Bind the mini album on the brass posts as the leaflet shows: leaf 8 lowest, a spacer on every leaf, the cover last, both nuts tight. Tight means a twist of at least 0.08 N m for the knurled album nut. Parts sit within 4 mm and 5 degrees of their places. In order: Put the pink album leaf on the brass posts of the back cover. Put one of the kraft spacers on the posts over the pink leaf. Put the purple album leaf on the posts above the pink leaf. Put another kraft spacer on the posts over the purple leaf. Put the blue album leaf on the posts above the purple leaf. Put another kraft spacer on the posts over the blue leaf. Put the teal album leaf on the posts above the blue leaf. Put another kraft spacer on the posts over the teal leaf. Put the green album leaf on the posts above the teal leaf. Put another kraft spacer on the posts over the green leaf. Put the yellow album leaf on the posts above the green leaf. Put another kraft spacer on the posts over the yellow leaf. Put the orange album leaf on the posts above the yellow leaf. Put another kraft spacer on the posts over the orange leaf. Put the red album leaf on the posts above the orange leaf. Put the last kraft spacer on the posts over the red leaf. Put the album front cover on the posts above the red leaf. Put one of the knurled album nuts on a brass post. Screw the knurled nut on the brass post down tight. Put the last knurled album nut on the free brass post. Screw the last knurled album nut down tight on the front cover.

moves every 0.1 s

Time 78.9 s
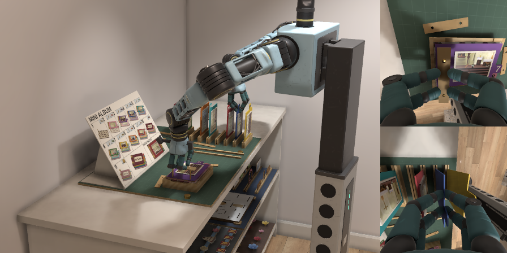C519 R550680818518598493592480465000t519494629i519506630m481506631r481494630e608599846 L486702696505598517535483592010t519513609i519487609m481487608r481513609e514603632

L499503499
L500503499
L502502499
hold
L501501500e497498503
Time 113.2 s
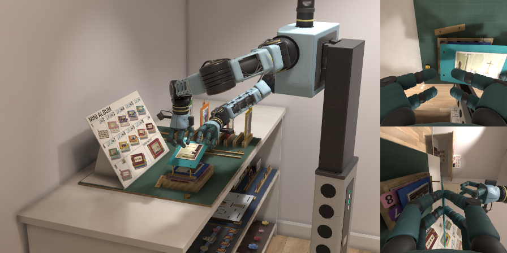C519 R506688726464520409493402481000t519494630i519505630m481506631r481494630e588645808 L486680696500600500536500593021t519519609i519482608m481482609r481519609e515599630

R500504500500501501500
R500504500
R501504501
R502503500
R503502500
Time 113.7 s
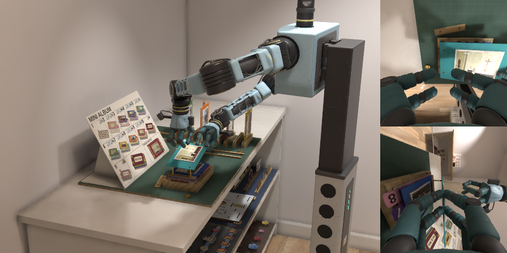C519 R506690727463520409493402481000t519494630i519505630m481506631r481494630e588645807 L486680696500600500536500593021t519519609i519482608m481482609r481519609e515599630

R502501501500500499500
R501501502
R501500502501500500500
R502500500501500500500
R502500499
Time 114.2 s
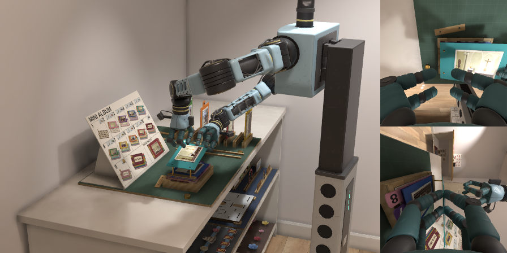C519 R506691727464520409493402481000t519494630i519505630m481506631r481494630e588645807 L486680696500600500536500593021t519519609i519482609m481482609r481519609e515599630

R501501499501500500500
R500500499501500500500r500536470
R499500499502500500500
R501500499
R502500498
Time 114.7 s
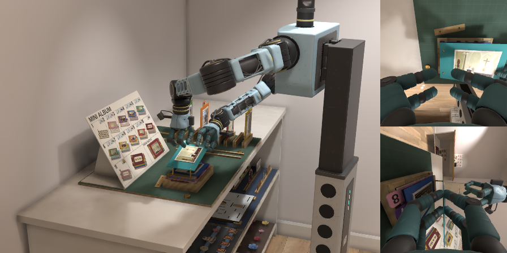C519 R506691726464522409492402479000t519494630i519505630m481506631r481494630e587645807 L486680696500600500536500593021t519519609i519482608m481482609r481519609e515599630

R501501499
R500500500501500499500
R501500500
R502500500
R501500500501500500500
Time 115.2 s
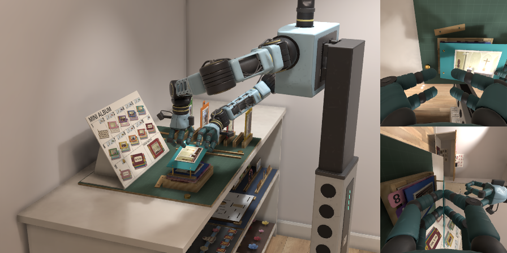C519 R506691727464523410491403479000t519494630i519505630m481505631r481494630e587645807 L486680696500600500536500593021t519519609i519482608m481482609r481519609e515599630

R500501500
R500502499501500500500
R501503498
R501505498
R501507498
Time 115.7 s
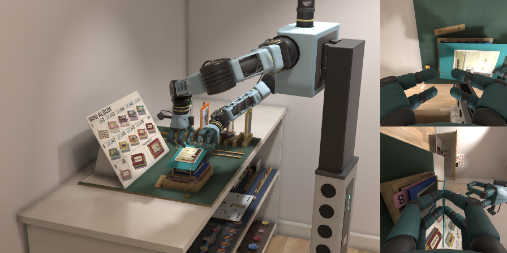C519 R506693726464524410491403478000t519494630i519505630m481505630r481494630e587645807 L486680696500600500536500593021t519519609i519482608m481482609r481519609e515599630

R501506499
R501503499501500500500
hold
hold
hold
R501496500
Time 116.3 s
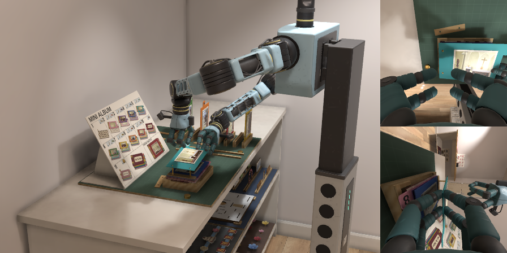C519 R506694726464524410491403477000t519494630i519505630m481505630r481494630e587645806 L486680696500600500536500593021t519519609i519482608m481482609r481519609e515599630

R501492500
R501488500
R501487500
R501486500
R501487500
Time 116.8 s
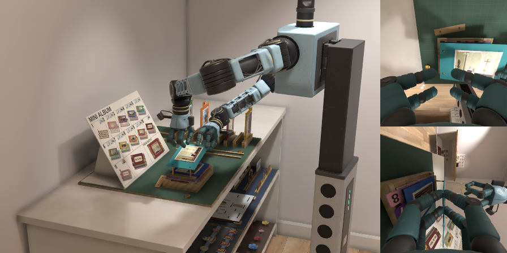C519 R506690726464525410491403477000t519494630i519505630m481505630r481494630e587643809 L486680696500600500536500593021t519519609i519482608m481482609r481519609e515599630

Rt500521488i500467474r500537469
R502495501
hold
hold
hold
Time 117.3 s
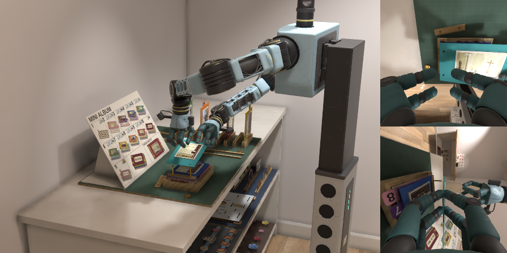C519 R506688727464525410491403477000t519494630i519505630m481505630r481494630e587643810 L486680696500600500536500593021t519519609i519482609m481482609r481519609e515599630

R502502500
R501504500
R501506500
R501506500
R501506500
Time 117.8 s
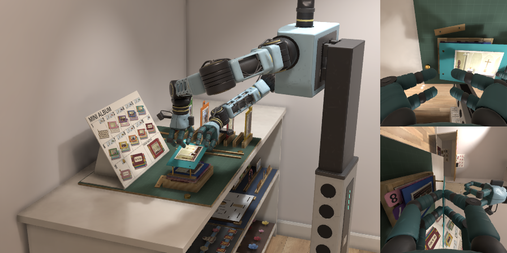C519 R506690726464525410491403477000t519494630i519505630m481505630r481494630e587643809 L486680696500600500536500593021t519519609i519482608m481482609r481519609e515599630

R501507500
R501507500
R502507500
R502507500
R501507500
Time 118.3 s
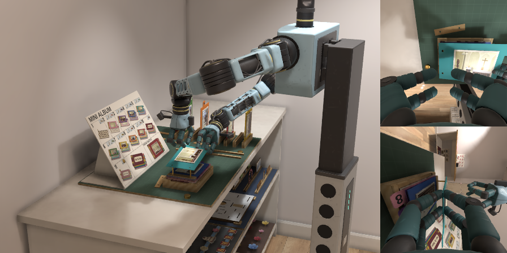C519 R506693726464524410491403478000t519494630i519505630m481505630r481494631e587645807 L486680696500600500536500593021t519519609i519482608m481482609r481519609e515599630

R501505500
hold
hold
Rm500464470r500537468
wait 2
R501494501499500500500
R502489501498500501500
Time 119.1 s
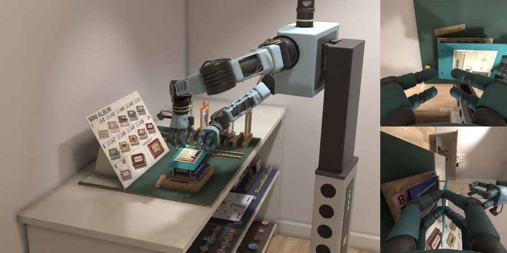C519 R506694726464524410491403478000t519494630i519505630m481505630r481494631e587645806 L486680696500600500536500593021t519519609i519482609m481482609r481519609e515599630

R502485502497500501500
R502484502497500502500
hold
hold
R501497500499500500500
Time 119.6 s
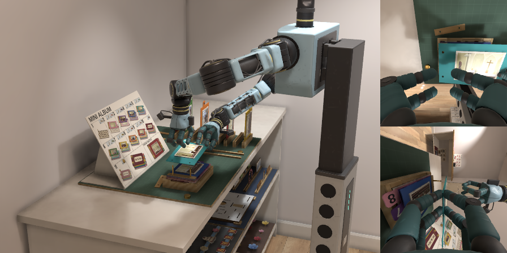C519 R506689727464520409493402481000t519494630i519505630m481505630r481494630e588645808 L486680696500600500536500593021t519519609i519482608m481482609r481519609e515599630

hold
hold
hold
R502501501501500500500
R502503501503500499500
R501504501504500498500
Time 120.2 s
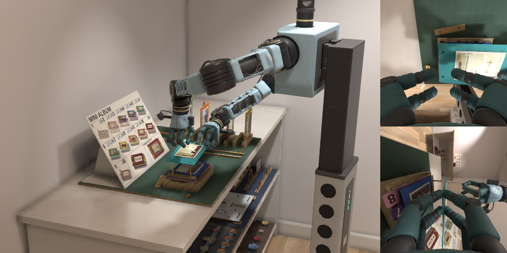C519 R506689727464521409492402480000t519494630i519505630m481505630r481494630e588644808 L486680696500600500536500593021t519519609i519482608m481482609r481519609e515599630

R501503500505500498500
R501504500
R501504500502500499500i500467475r500537467
R502503500
R503502500
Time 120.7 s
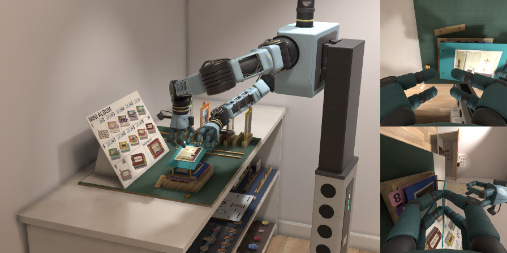C519 R506691727464526410490404476000t519494630i519505630m481505630r481494630e586643809 L486680696500600500536500593021t519519609i519482608m481482609r481519609e515599630

R502501501501500500500
R501500502
R501500502
R502500501501500500500
R502500500
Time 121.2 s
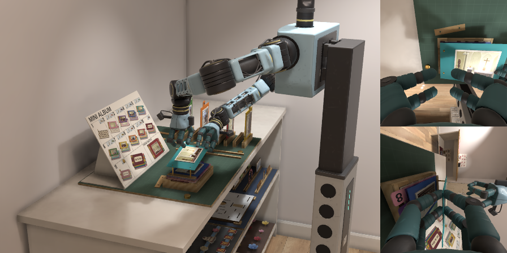C519 R506692727465527411490404475000t519494630i519505630m481505630r481494630e586643809 L486680696500600500536500593021t519519609i519482608m481482609r481519609e515599630

R501500499
R499500499501500500500
R499500499
R501500499501500499500
R503500498
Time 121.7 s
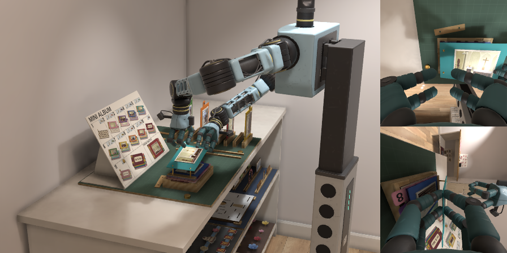C519 R506692727465529411489404474000t519494630i519505630m481505630r481494630e586643809 L486680696500600500536500593021t519519609i519482608m481482609r481519609e515599630

R502500499
R500501500501500500500
R501501500m500465471r500538466
R503500500
R502500500501500500500
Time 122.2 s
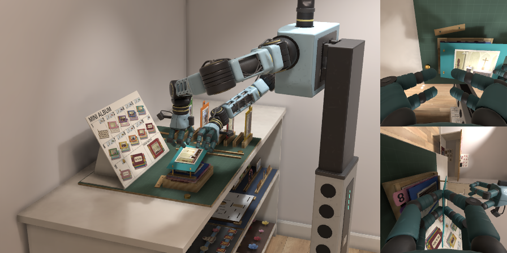C519 R506693727465530411489404473000t519494630i519505630m481505630r481494630e585642809 L486680696500600500536500593021t519519609i519482608m481482609r481519609e515599630

R500500501
R500502501501500500500
R501503500
R501505499
R502506499
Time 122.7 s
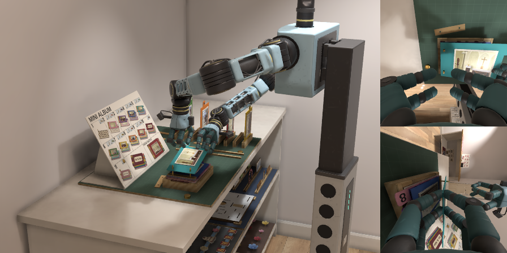C519 R506694727465531411488405472000t519494630i519505630m481505630r481494630e585642809 L486680696500600500536500593021t519519609i519482608m481482609r481519609e515599630

R501505499
hold
R501501499
hold
hold
R501506499
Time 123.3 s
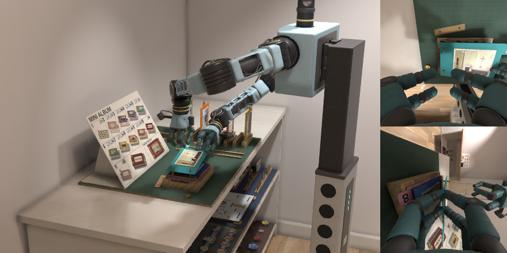C519 R506695727465530411489405472000t519494630i519505630m481505630r481494630e585643808 L486680696500600500536500593021t519519609i519482608m481482609r481519609e515599630

R501512499501500499500t500517491i500474483m500472480r500531477
R501512499505500498500t500506498i500490496m500489495r500512494
R501508498509500497500t500499500i500501500m500501500r500499500
R501504498512500496500t500497500i500503500m500504501r500497500
R501504500512500496500t500497499i500504499m500505500r500497499
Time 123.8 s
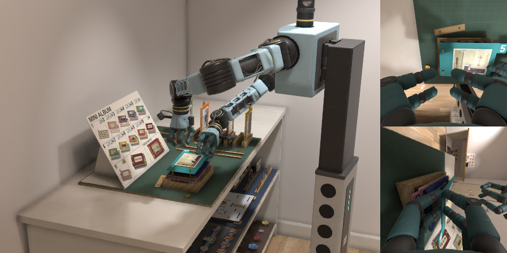C519 R506699727466538414486408465000t519491631i519507630m481505630r481490631e583641808 L486680696500600500536500593021t519519609i519482608m481482609r481519609e515599630

R503505505509500497500i500503500r500499499
R506506511505500498500i500502500m500504501
R508505517
R510503521
R510498523502500499500
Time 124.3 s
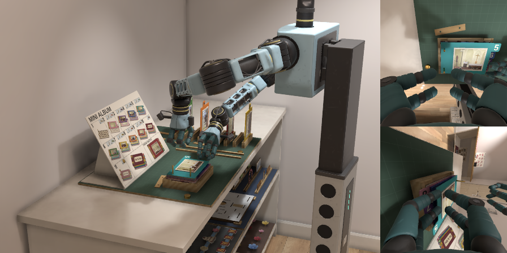C519 R508702731467546417483411458004t519489630i519510630m481510630r481489631e583638812 L486680696500600500536500593021t519519609i519482609m481482609r481519609e515599630

R510492523504500498500i500502500m500502500
R507485518508499497500t500499501i500502501r500499501
R505480511510499496500i500502501
R503478506512499496500i500502501m500502501
R503479505512500496500
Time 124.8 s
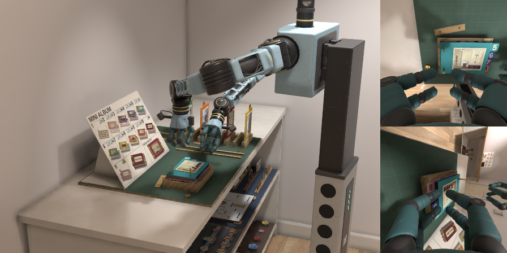C519 R510696738469556423479417448008t519488631i519512631m481512631r481488631e579626821 L486680696500600500536500593021t519519609i519482609m481482609r481519609e515599630

R503485503509500497500
hold
hold
hold
hold
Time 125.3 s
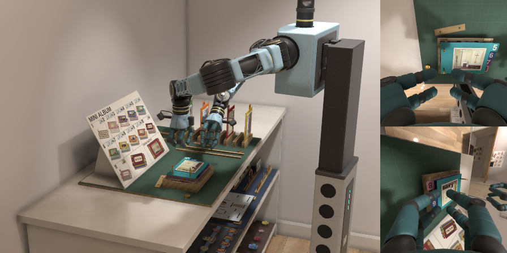C519 R511693739471563428477422442008t519488631i519512631m481513631r481488631e575616822 L486680696500600500536500593021t519519609i519482608m481482609r481519609e515599630

R502488506502497500500t500498500i500502500m500502500r500498500 L501504513500499500500t500502500i500497500m500497500r500502500
R502476512504494501500 L501509526500498500500
R498468520508489503500t500498500 L501515542500497500500e473510535
R493467525511486504500 L501518553500497500500
R489468528513483505500 L500519560500496501500
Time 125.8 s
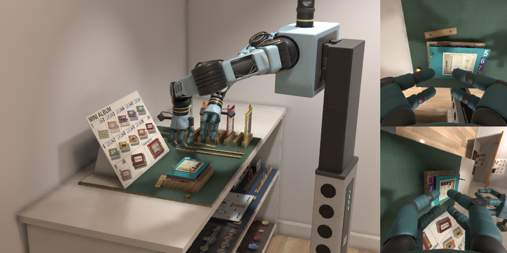C519 R510684745476568430485426434012t519486631i519514631m481515631r481486632e574607825 L486685707501600500533500594025t519521609i519479609m481479609r481521609e508603640

R488470530514482505500 L500520562500496501500
R488472530514482505500 L500521562501496501500
R489474532514482504500 L501521562501496501500
R490476534514482504500 L501521563501496501500
R491478536514482505500 L501520562501496501500
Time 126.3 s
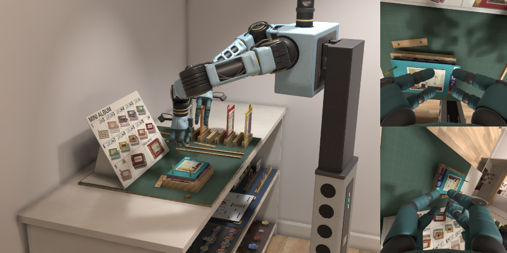C519 R505673758488580441509441420012t519486631i519514631m481515631r481486632e572596825 L485694734501600499528501596026t519521609i519479609m481479609r481521609e499611664

R492482538514482505500 L501520560501496501500
R493485540514482505500 L501518555501496501500
R494487541514482505500 L502515544
R495487542515482505500 L501510532501498501500
R495488542515482505500 L501505518
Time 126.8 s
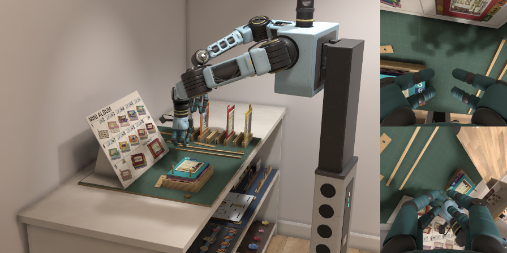C519 R502667775496589456535460415012t519486631i519514631m481515631r481486632e572590825 L485702755501600499523501597026t519521609i519479609m481479609r481521609e501617686

R495488542515482505500 L501502508501499501500
R495489542514482505500
R495489543515482505500
R496490543515482504500
R496490544515482504500
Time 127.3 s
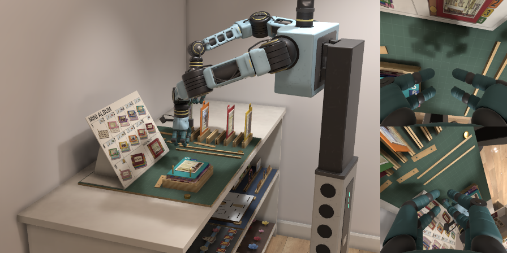C519 R500662794498597474559480421012t519486631i519514631m481515631r481486632e572586825 L485703757500600500522500597026t519521609i519479609m481479609r481521609e501618688

R498490547515482505500
R500491550514482505500
R505493556514482505500
R510495560513484504500
R516498562511486504500
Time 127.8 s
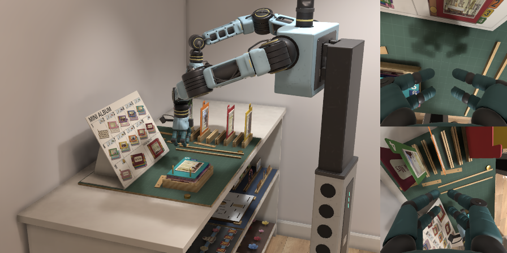C519 R500659817496600494578499437012t519486631i519514631m481515631r481486632e576583828 L485703757500600500522500597026t519521609i519479609m481479609r481521609e501618688

R519500562509489503500e521497518
R521502558508491502500e522499517
R521503552506493502500e519500515
R517503541505495501500
R513502529503497501500
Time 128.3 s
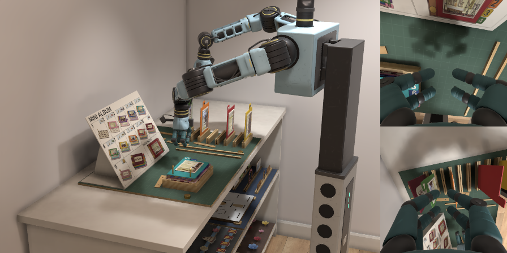C519 R508660841492600503586508449012t519486631i519514631m481515631r481486632e586582836 L485703758500600500522500597026t519521609i519479609m481479609r481521609e501618688

R508501516
hold
R501499501501500500500
R501499499
hold
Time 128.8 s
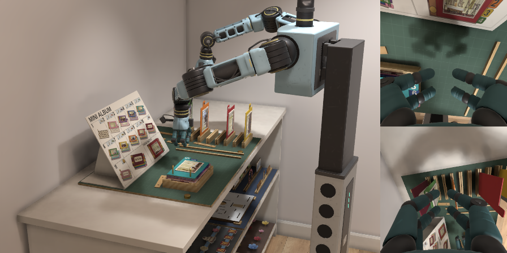C519 R509660845492600505586509450012t519486631i519514631m481515631r481486632e587582837 L485703758500600500522500597026t519521609i519479609m481479609r481521609e501618688

hold
L501499499
hold
R501499498 L501499498
hold
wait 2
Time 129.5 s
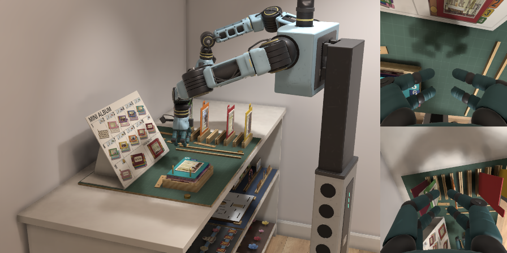C519 R509660845492600505586510450012t519486631i519514631m481515631r481486632e587582837 L485702757500600500522500597026t519521609i519479609m481479609r481521609e501618688

hold
R501499499 B500496496
B501485484
L501499500 B501471469
B502461458
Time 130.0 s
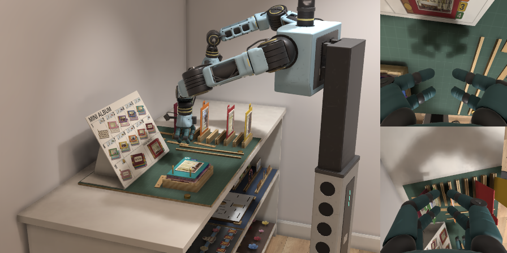C519 R520660857493600506583510445012t519486631i519514631m481515631r481486632e596582843 L491703771501600501528499596026t519521609i519479609m481479609r481521609e503618699

B502459456
B501465464
B500479479
hold
hold
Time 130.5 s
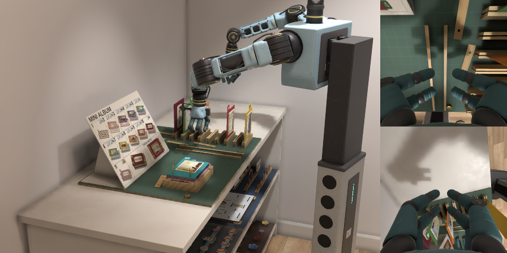C519 R541660877492600506578510438012t519486631i519514631m481515631r481486632e616582857 L503702793500600499537501593026t519521609i519479609m481479609r481521609e508618722

hold
hold
hold
hold
hold
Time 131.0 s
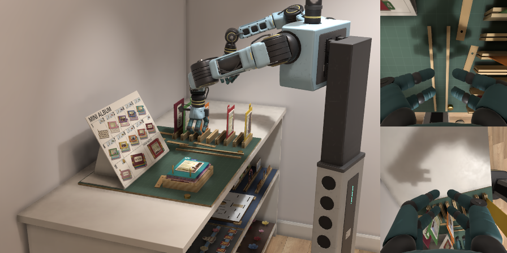C519 R540661877492600506578509438012t519486631i519514631m481515631r481486632e615582856 L503702793500600499537500593026t519521609i519479609m481479609r481521609e508618722

hold
hold
hold
hold
hold
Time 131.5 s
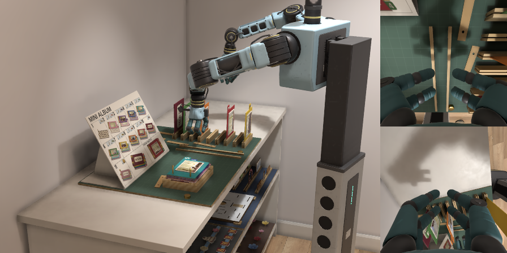C519 R539660876493600506578509438012t519486631i519514631m481515631r481486632e615582856 L502703792500600500537500593026t519521609i519479609m481479609r481521609e508618722

L508495506
L514494511
L524504517
L530516521
L527516529
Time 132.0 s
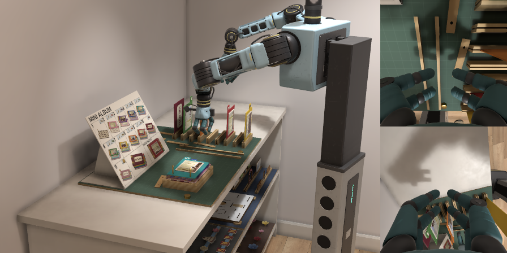C519 R539660876493600506578510438012t519486631i519514631m481515631r481486632e615582856 L510705799500600499537500593026t519521609i519479609m481479609r481521609e510619727

L518509534
L509509526
L504513513
L501512503
hold
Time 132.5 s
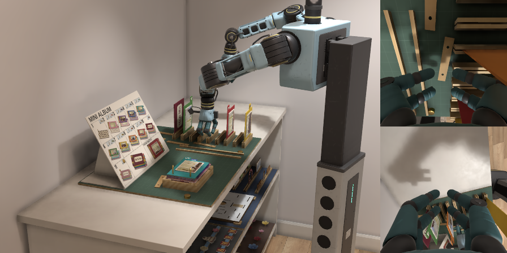C519 R540660876493600506578509438012t519486631i519514631m481515631r481486632e615582856 L513710807500600499536501593026t519521609i519479609m481479609r481521609e518623737

hold
hold
hold
L500512499t500502500i500499500m500499500r500502500
L500524499
L500531499
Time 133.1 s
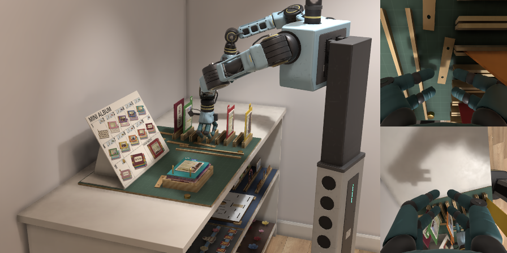C519 R540660876493600506578510438012t519486631i519514631m481515631r481486632e615582856 L513713807500600500537500593028t519522609i519478609m481478609r481522609e520625739

L501528498
L501521498
L501514498
hold
Lt500500501
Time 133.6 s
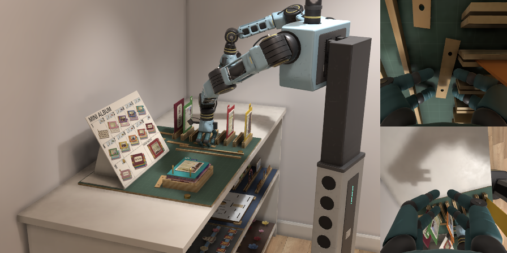C519 R539660876493600506578509438012t519486631i519514631m481515631r481486632e615582856 L513722807501600500536500593028t519522609i519478609m481478609r481522609e526629742

hold
L502500498500500501500
hold
hold
hold
Lt500498500i500502500m500502500r500498500
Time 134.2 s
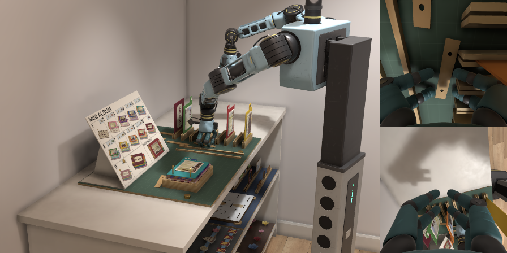C519 R539660876493600506578509438012t519486631i519514631m481515631r481486632e615582856 L513722807500600500536500593028t519522609i519478609m481478609r481522609e526629742

L502499498t500497499i500505498m500505498r500495498
Lt500492495i500512493m500513493r500487493
Lt500487491i500518487m500518487r500482487
Lt500489493i500515490m500515490r500485490
Lt500492496i500507498m500507498r500493498
